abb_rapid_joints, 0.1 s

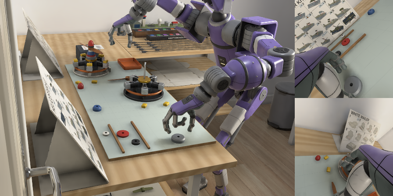R joints 160 29 -113 97 88 -101 119, 559 -166 224, 2 0 -100, 50 -87 0, 66, tips 15 6 125, 23 88 126, 6 87 125, -10 40 66. L joints 125 58 -97 73 104 -49 -20, 644 332 59, 0 0 -100, -87 50 0, 60, tips 15 -9 124, 24 -84 125, 6 -84 125, -10 -40 66. Torso joints 312. Base. Camera 1420 1081 675, -58 -70 -43, -79 62 6
T_ROB_R: MoveAbsJ [160.2,28.8,-113.2,96.8,87.9,-101.1,118.7], vmax, fine, tool0;
T_ROB_R: g_MoveTo 66.0;
T_ROB_R: Set_thumb [14.7,6.2,124.5];
T_ROB_R: Set_index [23.4,87.6,125.6];
T_ROB_R: Set_middle [6.3,86.9,125.4];
T_ROB_R: Set_ring [-9.8,40.0,65.6];
T_ROB_L: MoveAbsJ [125.3,58.0,-96.8,72.8,104.5,-49.3,-20.2], vmax, fine, tool0;
T_ROB_L: g_MoveTo 60.0;
T_ROB_L: Set_thumb [15.1,-9.2,124.0];
T_ROB_L: Set_index [24.2,-84.3,125.1];
T_ROB_L: Set_middle [6.3,-84.1,125.1];
T_ROB_L: Set_ring [-10.4,-40.5,65.9];
Set_torso [311.5];
Set_base [0.0,0.0,0.0];

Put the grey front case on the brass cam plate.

T_ROB_R: MoveAbsJ [159.6,32.9,-115.1,93.7,84.9,-98.9,111.9], vmax, fine, tool0;
T_ROB_R: g_MoveTo 66.5;
T_ROB_R: Set_thumb [14.8,5.4,124.5];
T_ROB_R: Set_index [23.3,87.5,125.6];
T_ROB_R: Set_middle [6.3,87.1,125.4];
T_ROB_R: Set_ring [-9.9,40.0,65.7];
T_ROB_L: MoveAbsJ [125.2,57.9,-96.8,72.8,104.4,-49.2,-20.2], vmax, fine, tool0;
T_ROB_L: g_MoveTo 60.2;
T_ROB_L: Set_thumb [15.2,-9.0,124.0];
T_ROB_L: Set_index [24.2,-84.5,125.1];
T_ROB_L: Set_middle [6.3,-84.3,125.2];
T_ROB_L: Set_ring [-10.3,-40.5,66.0];
Set_torso [312.6];
Set_base [-0.1,0.2,0.0];
